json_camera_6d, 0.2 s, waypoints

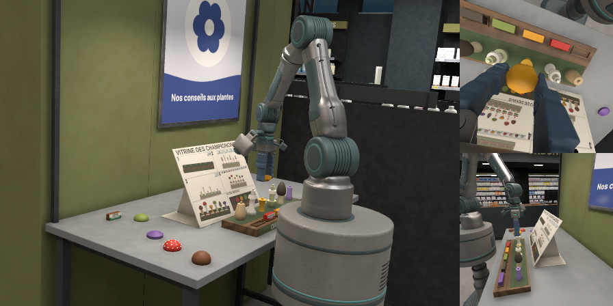R 120 95 1846, -9 99 14, -55 6 -83, 49. Base. Camera 569, 7 -98 -17
{"arm": {"position": [0.120, 0.095, 1.846], "rotation": [0.829, 0.154, -0.537, -0.551, 0.065, -0.832], "gripper": 0.049}, "base": [0.000, 0.000, 0.000]}

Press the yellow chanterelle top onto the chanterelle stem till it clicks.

{"arm": {"position": [0.116, 0.137, 1.853], "rotation": [0.828, 0.160, -0.537, -0.552, 0.067, -0.831], "gripper": 0.040}, "base": [0.000, 0.000, 0.000]}
